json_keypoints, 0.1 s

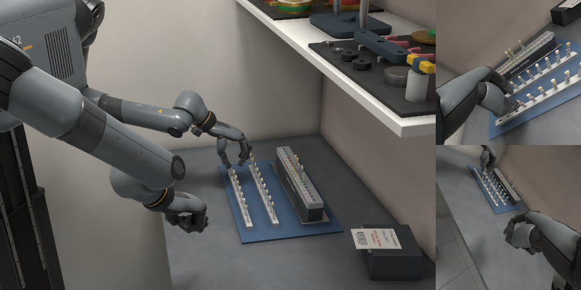R 442 -18 157, 1 0 -100, 46 89 0, 0, tips 36 77 95, 30 110 121, 6 41 65, -13 37 59. L 366 430 99, 8 5 -100, -81 -58 -9, 24, tips 23 -30 124, 25 -64 125, 6 -76 125, -15 -76 121. Base. Camera 890 -783 804, -38 81 -44, 91 41 -4
{"right": {"points": [441.5, -17.9, 277.4, 437.8, -26.9, 157.3, 446.9, -9.1, 157.4], "thumb": [35.6, 77.0, 94.8], "index": [29.5, 110.1, 120.9], "middle": [5.6, 40.5, 64.6], "ring": [-13.0, 37.4, 59.4]}, "left": {"points": [357.0, 423.7, 218.2, 348.7, 416.9, 96.6, 384.3, 442.4, 100.7], "thumb": [23.5, -29.6, 124.3], "index": [25.1, -64.5, 124.5], "middle": [5.6, -75.8, 124.8], "ring": [-15.2, -76.1, 121.1]}, "base": [0.0, 0.0, 0.000]}

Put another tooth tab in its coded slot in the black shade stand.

{"right": {"points": [441.3, -18.1, 277.4, 437.6, -27.0, 157.4, 446.8, -9.3, 157.4], "index": [29.4, 110.1, 120.9], "middle": [5.6, 40.3, 65.0], "ring": [-12.8, 37.3, 59.4]}, "left": {"points": [357.2, 423.8, 212.0, 348.8, 416.9, 90.5, 384.4, 442.5, 94.6], "thumb": [23.5, -29.0, 124.3], "index": [24.9, -64.7, 125.3], "middle": [5.6, -75.4, 124.8], "ring": [-15.7, -76.1, 121.1]}}
